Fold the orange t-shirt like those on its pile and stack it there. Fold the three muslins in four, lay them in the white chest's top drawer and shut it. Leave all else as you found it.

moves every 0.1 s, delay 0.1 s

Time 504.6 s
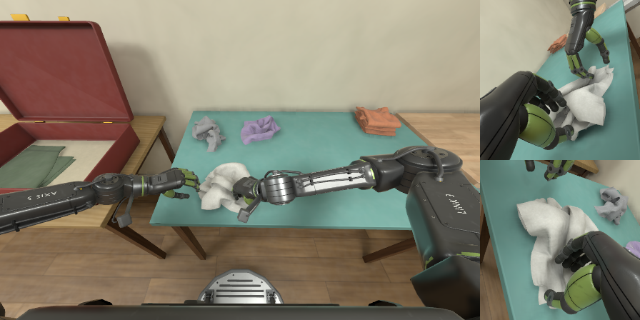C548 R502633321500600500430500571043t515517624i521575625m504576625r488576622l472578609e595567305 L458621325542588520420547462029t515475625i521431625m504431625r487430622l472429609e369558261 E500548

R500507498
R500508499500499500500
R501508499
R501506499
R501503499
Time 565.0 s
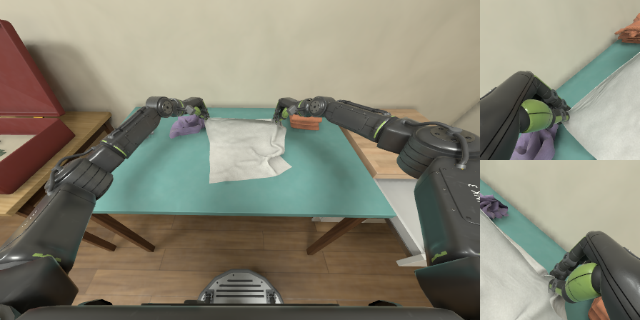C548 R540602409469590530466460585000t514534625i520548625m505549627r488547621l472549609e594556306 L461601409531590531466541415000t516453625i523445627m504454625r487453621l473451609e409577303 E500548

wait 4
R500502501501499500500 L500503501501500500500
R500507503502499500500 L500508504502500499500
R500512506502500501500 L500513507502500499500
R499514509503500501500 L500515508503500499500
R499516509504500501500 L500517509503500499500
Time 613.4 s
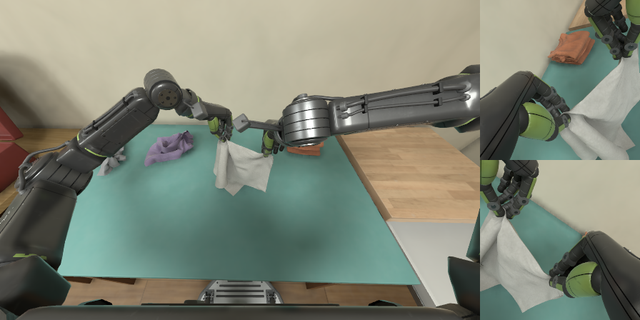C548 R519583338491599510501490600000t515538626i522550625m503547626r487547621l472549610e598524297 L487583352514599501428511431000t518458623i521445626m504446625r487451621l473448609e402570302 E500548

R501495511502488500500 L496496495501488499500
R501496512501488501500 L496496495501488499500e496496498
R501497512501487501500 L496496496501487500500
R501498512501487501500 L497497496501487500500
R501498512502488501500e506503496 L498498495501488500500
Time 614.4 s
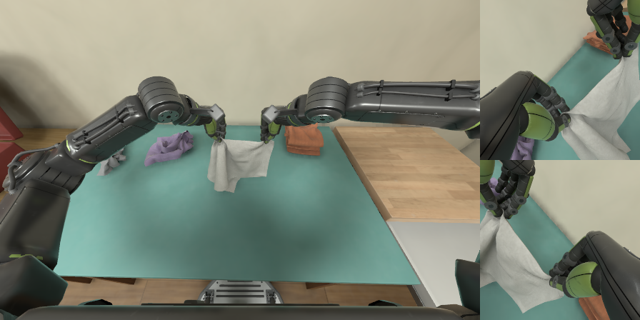C548 R519581349487599509462486591000t514539625i522550625m503548626r487547621l472549610e606529293 L483581349514599509461514409000t518458623i521445626m504448624r487451621l473448609e400568301 E500548

hold
hold
R500500498
hold
hold
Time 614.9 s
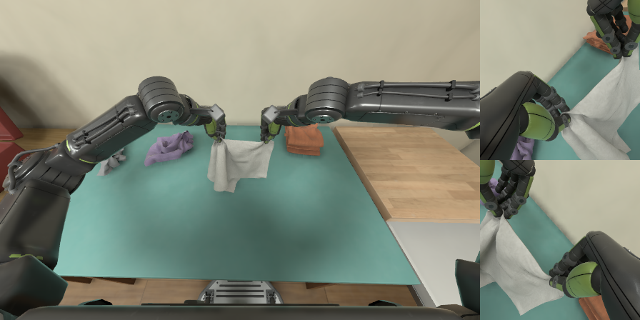C548 R519581349486599509462486591000t514539625i522550625m503548626r487547621l472549610e606529293 L483581349513599509461513409000t518458623i521445626m504448624r487451621l473448609e400568301 E500548

hold
hold
hold
hold
Rt502516494i499497498m501500498r500505501l499505500
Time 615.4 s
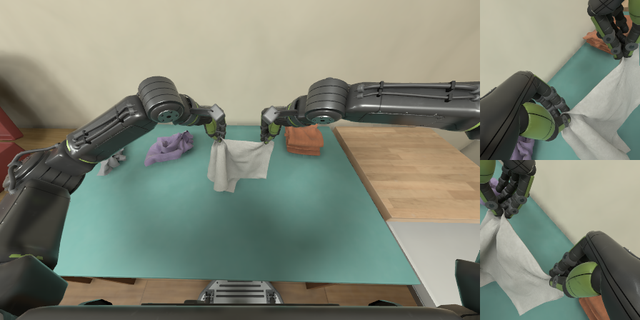C548 R519582349486599509462486591000t514539625i522550625m503548626r487547621l472549610e606530293 L483581349513599509461513409000t518458623i521445626m504448624r487451621l473448609e400568301 E500548

Rt501498499i500513502m500509499r499517502l497516501
R499499498500499500500t501482499i500521501m500525500r500524501l498524501
Rt501478499i500524500m500521500r500524501l501522500
R500498499i500518499m501514500r501513499l502514499
Ri500510498m501508499r501507499l502507499
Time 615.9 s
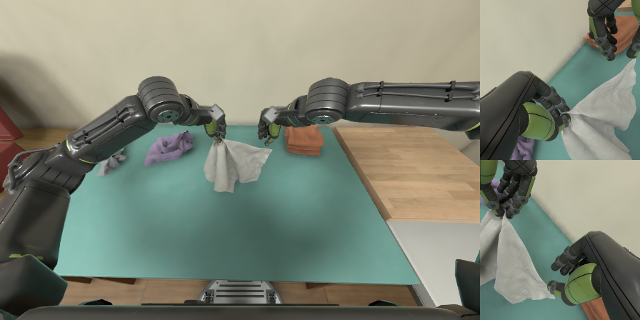C548 R519582349486599509461486591016t515532625i521562628m503563626r487566623l470567611e606530293 L483581349513599509461513409000t518458623i521445626m504448624r487451621l473448609e400568301 E500548

Rt500498500m500505500l501504499
hold
hold
hold
R505496499499502504500 L500496498501500499500
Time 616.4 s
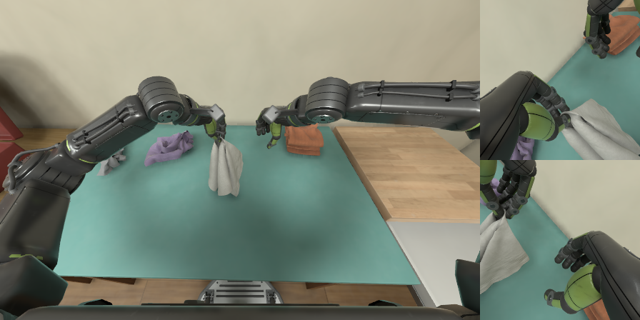C548 R519581349486599509461486591042t515518624i521576625m504575626r488576622l473578609e606530293 L483581349513599509461513409000t518458623i521445626m504448624r487451621l473448609e400568301 E500548

R510493498499503508500 L500492498
R515492497499505512500 L501488498502499500500
R518492497499506515500 L501485497502499500500
R520495496498506516500 L501483496502500499500
R520499495497506516500 L500482496503500499500
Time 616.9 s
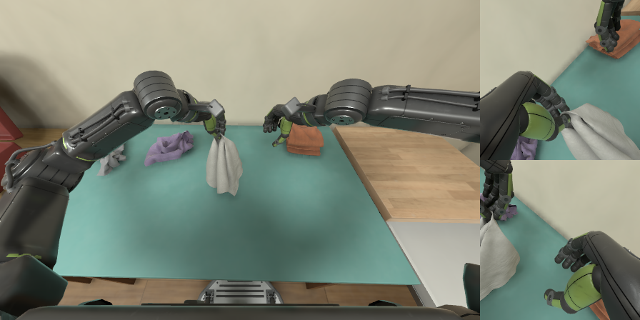C548 R524578348470595509470482594042t515518624i521576625m504575626r488576622l473579609e614534286 L483577349514598511462516409000t518458623i521445626m504448624r487451621l473448609e400567302 E500548

R520504491497507516500 L499481496503500499500
R521508488498507516500 L499479495503500499500
R519511485499506516500 L499479494503500499500
R516513484499506516500 L499478494503500499500
R512516484498507516500 L499478495503500498500
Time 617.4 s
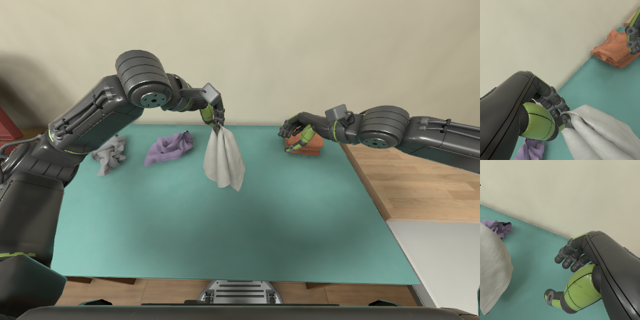C548 R534581344444582511488479597042t515518624i521576625m504575626r488576622l473579609e626546269 L483567347516597517462522410000t518458623i521445626m504448624r487451621l473448609e400562302 E500548

R509517485498507516500 L500479496
R506518486498506516500 L499479497502500499500
R505519487498506515500e504508489 L499480497503500499500e499488500
R502517488498506515500 L499482496503500499500
R499513489499506515500 L498483496502500499500
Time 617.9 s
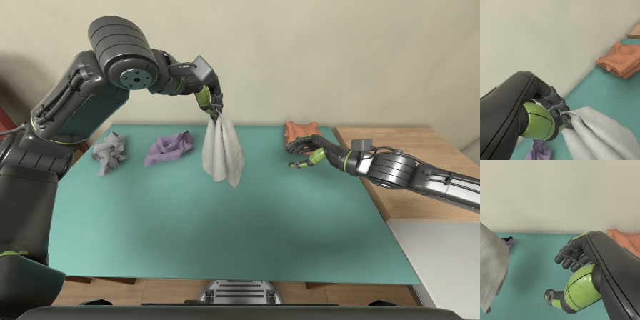C548 R539590337423562516506482598042t515518624i521576625m504575626r488576622l473579609e631554256 L483555346518596522463527411000t518458623i521445626m504448624r487451621l473448609e400557303 E500548

R496514490498506514500 L499485496502500499500
R493512492498506514500 L499485497502500499500
R492510493499505513500 L499487497
R493507495499504511500e499516499 L499491497501500499500
R495503496499503507500e499513498 L499494498
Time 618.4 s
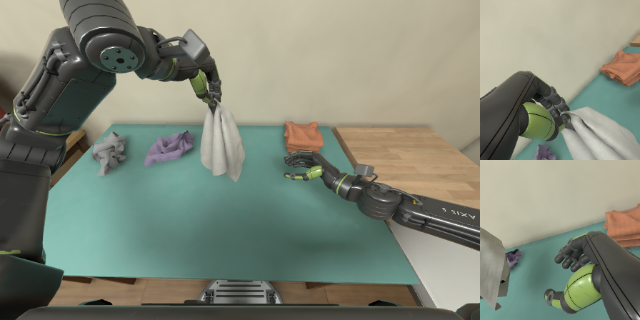C548 R537597332412541523521489597042t515518624i521576625m504575626r488576622l473579609e631562253 L483548344520595525463530412000t518458623i521445626m504448624r487451621l473448609e401553304 E500548

Re499505500
hold
R499499500
hold
hold
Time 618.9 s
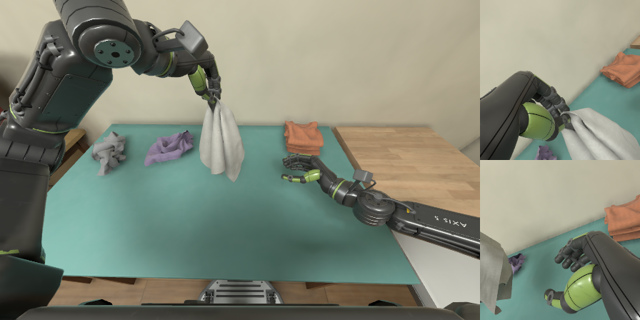C548 R535598332410535525524491597042t515518624i521576625m504575626r488576622l473579609e631565253 L483546344520595525463531412000t518458623i521445626m504448624r487451621l473448609e401552304 E500548

hold
L498500498
hold
L498499499
hold
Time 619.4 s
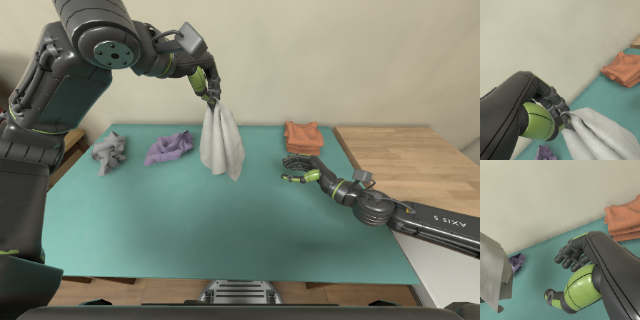C548 R535598332410535525524491597042t515518624i521576625m504575626r488576622l473579609e631565253 L483546344520595525463531412000t518458623i521445626m504448624r487451621l473448609e401552304 E500548

hold
hold
hold
hold
hold
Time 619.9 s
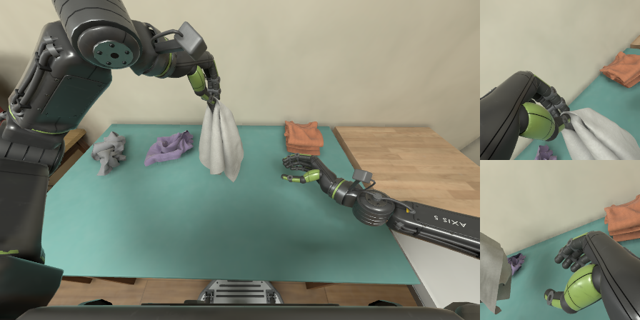C548 R535598332410535525524491597042t515518624i521576625m504575626r488576622l473579609e631565253 L483546344520595525463531412000t518458623i521445626m504448624r487451621l473448609e401552304 E500548

hold
hold
hold
hold
hold
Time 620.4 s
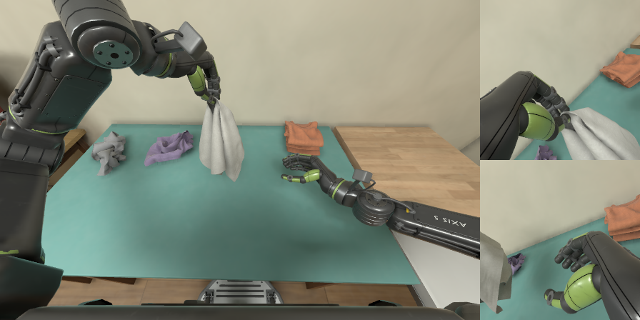C548 R535598332410535525524491597042t515518624i521576625m504575626r488576622l473579609e631565253 L483546344520595525463531412000t518458623i521445626m504448624r487451621l473448609e401552304 E500548

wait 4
R495500499498500502500
R491501498496500505500
R488503496493499507500e496511505
R486504495492499509500e496514504
R484504495491500510500e495516506
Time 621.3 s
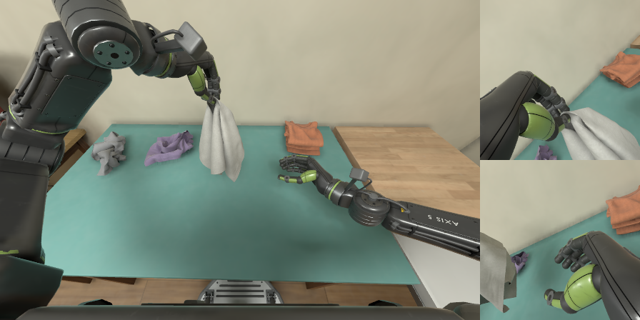C548 R532599331408531522523499597042t515518624i521576625m504575626r488576622l473579609e630568254 L483546344520595525463531412000t518458623i521445626m504448624r487451621l473448609e401552304 E500548

R484503496491500510500e495516506
R484503496491500510500e494517505
R485504496491501510500e493518504
R485504496492501510500e493520503
R485504496492501510500e492522502
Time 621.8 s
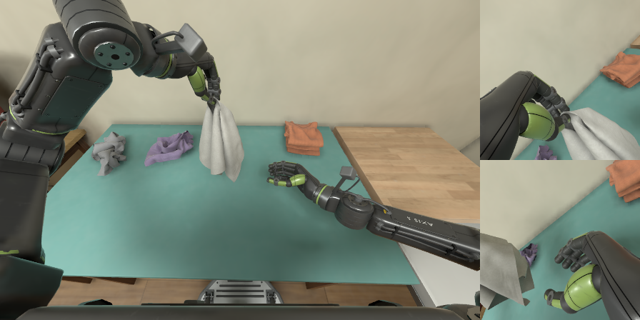C548 R524601329403516519522520595042t515518624i521576625m504575626r488576622l473579609e627577257 L483547344520595525463531412000t518458623i521445626m504448624r487451621l473448609e401552304 E500548

R485504495490501511500e491522500
R484504495490500512500e490523498
R484504496490500513500e489524497
R485504496489500514500e488524497
R485504496489500513500e488522497
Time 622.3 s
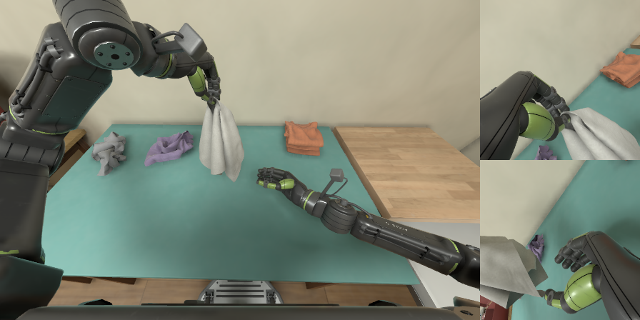C548 R515603327402497518515542590042t515518624i521576625m504575626r488576622l473579609e622590257 L483547344520595525463531412000t518458623i521445626m504448624r487451621l473448609e401552304 E500548

R485503496490500511500e487521498
R485502497492500508500e487519499
R484501498494500505500e486519501
R484500499497500503500e485518502
R484499500499500501500e485517502
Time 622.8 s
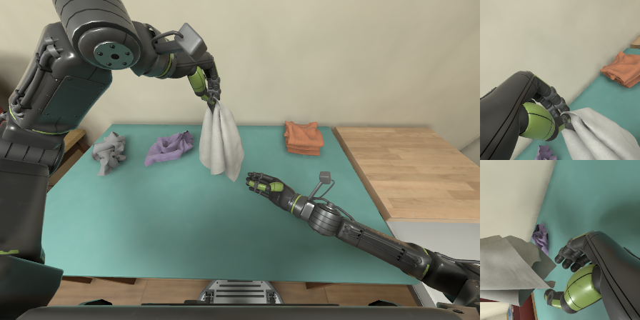C548 R507604326404482520506559581042t515518624i521576625m504575626r488576622l473579609e615601256 L483547344520595525463531412000t518458623i521445626m504448624r487451621l473448609e401552304 E500548

R484498500e484516503
R484497501e483516504
R484496502e482516504
R484495503e481516504
R487496503e484512503
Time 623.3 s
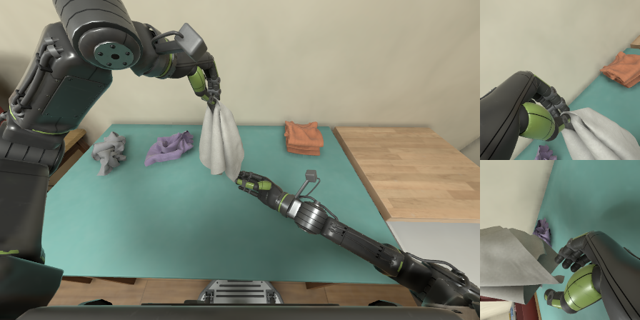C548 R498603327404482520505559580042t515518624i521576625m504575626r488576622l473579609e606610257 L483547344520595525463531412000t518458623i521445626m504448624r487451621l473448609e401552304 E500548

R492497502e489508502
R496498500e494504501
R499499499e498502501
hold
hold
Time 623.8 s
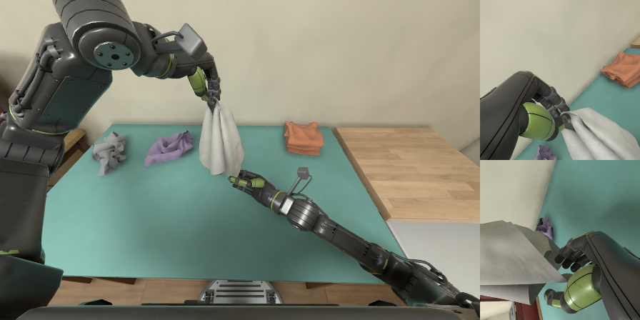C548 R494603328404482520505559580042t515518624i521576625m504575626r488576622l473579609e600614258 L483547344520595525464531412000t518458623i521445626m504448624r487451621l473448609e401552304 E500548

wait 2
Rt500506500i500496500m500494500r500495500l500495500
hold
Ri500496500m500494500r500495500l500495500
Rt500504500i500496500m500494500r500495500l500495500
Rt500504500i500496500m500494500r500495500l500495500
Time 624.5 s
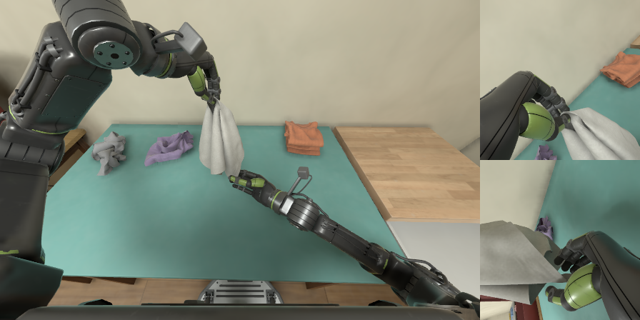C548 R494602328404482520505559580032t515523624i521572625m504570626r488572622l473574609e600614258 L483546344520595525463531412000t518458623i521445626m504448624r487451621l473448609e401552304 E500548

Ri500496500m500494500r500495500l500495500
Rt500504500i500496500m500494500r500495500l500495500
Rt500504500i500496500m500494500r500495500l500495500
Rt500504500i500496500m500494499r500495500l500495500
Rt500504500i500496500m500494499r500495500l500495500
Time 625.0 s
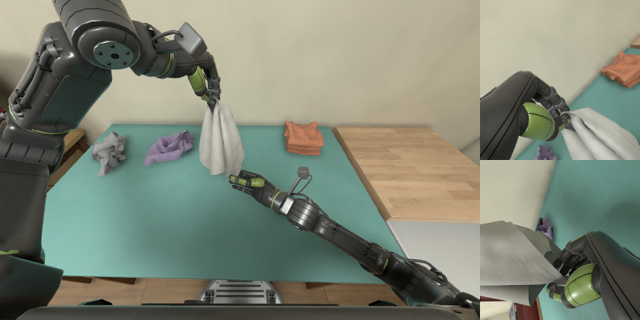C548 R494602328404482520505559580020t515529624i521566625m504561626r488564622l473566609e601614258 L483546344520595525463531412000t518458623i521445626m504448624r487451621l473448609e401552304 E500548

Rt500504500i500496500m500494500r500495500l500495500
Rt500504500i500496500r500494500l500495500
Rt499505500i500496500m500495500r500494500l500495500
Rt499505500i500496500m500494500r500494500l500495500
Rt500505500i500495500r500494500l500495500
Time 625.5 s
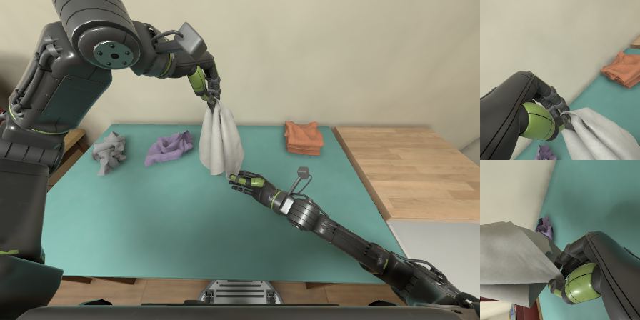C548 R494602328404482520505559580007t515534624i521560625m504553626r488556622l473559609e601614258 L483546344520595525463531412000t518458623i521445626m504448624r487451621l473448609e401552304 E500548

Rt500505500i500495500m500495500r500494500l500495500
Rt500505500i500495500r500495500l500495500
Rt500506500i500495500l500495500
Rt500508499i500495500
Rt500508499i500494499
